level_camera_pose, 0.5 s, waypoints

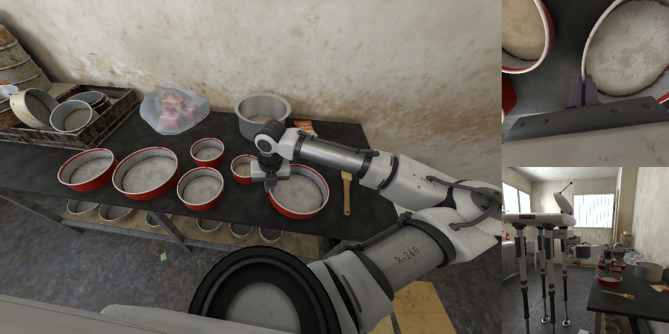R 63 502 328, 7 100 0, 100 -7 2, 4. Base. Head 8 50. Camera 1326, 0 77 64, 100 0 0
R516626332507600500600493502004 B500500500 E500500

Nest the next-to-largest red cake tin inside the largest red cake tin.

R514609332507600500600493502000
